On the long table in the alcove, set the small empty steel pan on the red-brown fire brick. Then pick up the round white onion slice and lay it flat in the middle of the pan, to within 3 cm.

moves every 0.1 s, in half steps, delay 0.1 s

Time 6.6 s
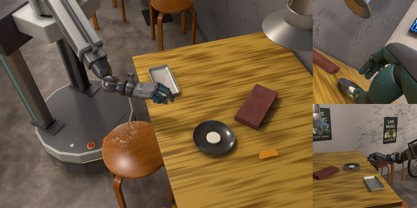C550 R497732451574566486563425480027t515527622i523569622m506569623r491531579l482532570e429707478

R459518606495448507500
R465522600498444508500
R469522591498446508500
R471518581498450508500
R478512561499460507500
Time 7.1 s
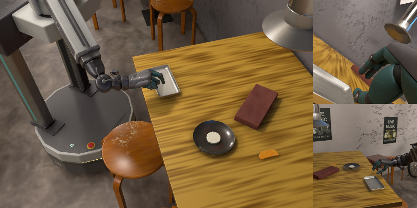C550 R487738480569571515569429516027t515527622i523569622m506569623r491531579l482532570e423708482

R488508536500474504500
R494504514502486504500
R499500503501494502500
hold
hold
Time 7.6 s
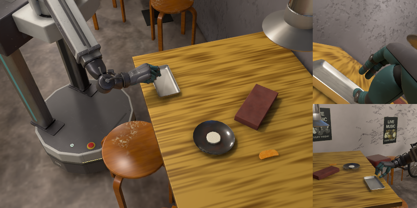C550 R484740490562573529566432531027t515527622i523569622m506569623r491531579l482532570e424708481

hold
hold
R503502496
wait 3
R498508501
R495516507
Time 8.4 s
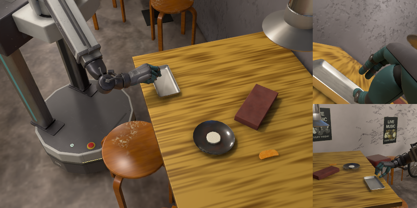C550 R484740490562573529566432531027t515527622i523569622m506569623r491531579l482532570e424709481

R489526513
R486534516t500502500i500502500m500498500
R489534513t500505500i500498500m500495500
R495530507
R499524503t500504500i500494500m500496500
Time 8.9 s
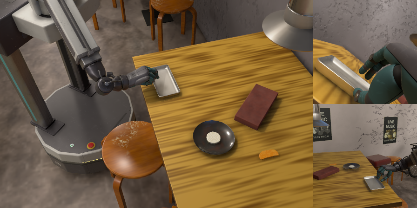C550 R481747493562573529566432531025t515528622i523570622m506567623r491531579l482532570e422714483

R500520500i500498500
R500516500i500498500
R502514499i500498500
hold
Rt500495502i500501501m500499500r500500499
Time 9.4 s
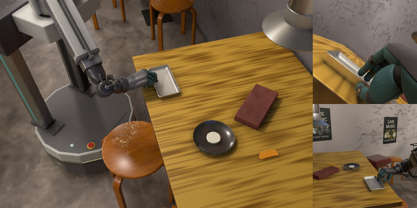C550 R481752494562573529566432531011t515537620i523565623m506563623r491531579l482532570e422718483

Rt500500501i500501500m500496499r500500498l501500499
Rt501508497i499495498m500492497r500499496l501500497
R502504499t502518492i499488497m499487495r500499496l502499496
Rt503520490i499488497m499488495r500499496l502499496
Rt502517492r500499496l502499496
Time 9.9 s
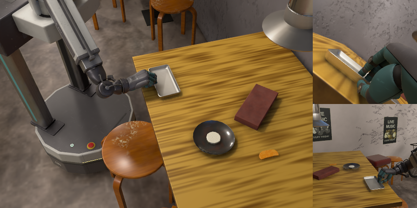C550 R481752494562573529567432531000t516543618i523560622m506557621r492531576l482532568e422719483

Ri499490497m500490495r500499496l501499496
Rt502518491i498489497m500489495r500499496l501499496
Rm500488495r500499496l501499496
Ri498489497r500499496l501500497
Rt502518490i499488496r500499496
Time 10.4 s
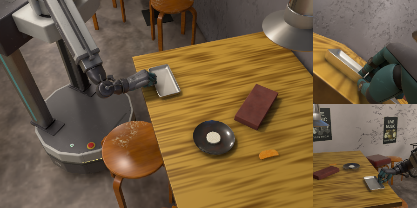C550 R481752494562573529567432531000t516544619i523560622m506556622r492529571l484530561e422719483

Rr500499496l500501499
R502500499
R502494499t502519490i498489497r500500496l500501499
R504484498
R506472494
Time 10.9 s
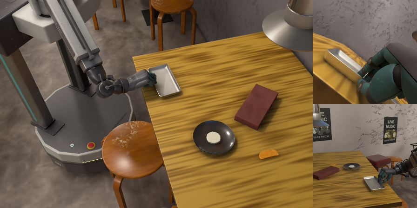C550 R481752494561574529567432531000t517544619i524559622m507556622r492528566l483531558e422718484

R510462493
R515458490
R518458488
R515468490
R511480494
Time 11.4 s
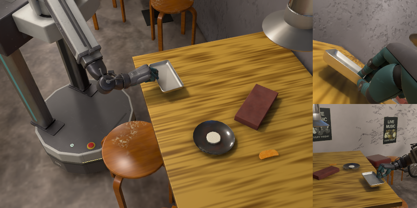C550 R484742492561574529567432531000t516544619i523558622m507556622r492528565l483531557e424710482

R505490497
Ri498490497m498488493r500501498
hold
hold
R517496493502506499500
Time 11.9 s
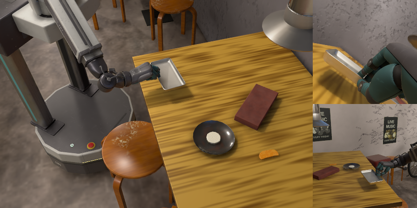C550 R485740492561574529567432531000t516544619i523559622m506556622r492529565l483531557e425708482

R535492488501512497500
R559488482501518497500
R579484478499522498500
R593484475499528498500
R599484472501530497500
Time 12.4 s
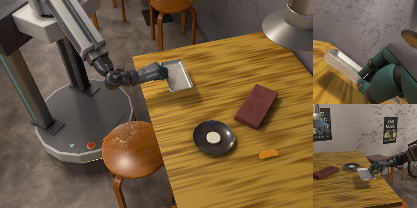C550 R497738488565573522569432523000t516544619i523559622m506556622r492529565l483531557e432707483

R600486471501532497500
R603488472501532497500
R603490472501530497500
R603492472500530496500
R603494472498532496500
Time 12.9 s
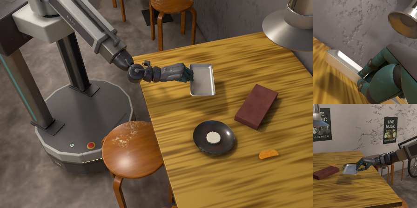C550 R523734480569572505572431503000t516544619i523558622m506556622r492529565l483531557e452706487

R601498473499532498500
R600498471499530498500
R599500472500530496500
R591502474500528496500
R581504477499524498500
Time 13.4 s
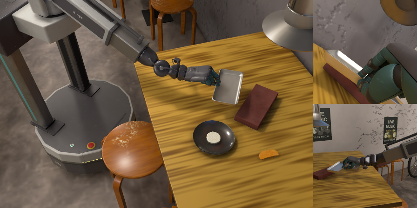C550 R550734472569571486569430484000t516544619i523559622m506556622r492529565l483531557e476707492

R569506481499520498500
R561506483499518498500
R555506484499518498500
R553506485499518498500
R552508486499516498500
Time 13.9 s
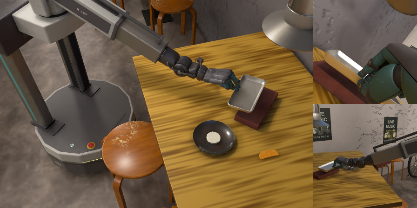C550 R568736467566571474565429471000t516544619i523558622m506556622r492529565l483531557e494710495

R547508486499514498500
R535508488500510500500
R521506493500508500500
R510502497
R504500498
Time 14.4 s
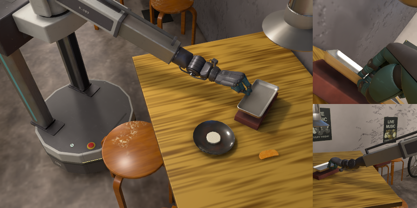C550 R578738464562571467561429464000t516544619i523558622m506556622r492529565l483531557e507713496

hold
hold
hold
hold
R499498498
